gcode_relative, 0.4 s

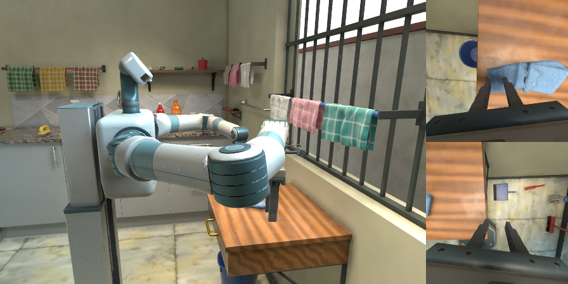R 496 -302 961, 0 1 -100, -17 -99 0, 47. L 525 196 851, 1 -4 -100, 23 -97 4, 36. Base. Camera 203 -1046 1372, 15 96 -23, 99 -15 -1

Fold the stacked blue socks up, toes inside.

T1 G91 G1 X-0.2 Y-0.7 Z0.0
T2 G91 G1 X0.1 Y0.4 Z-1.5
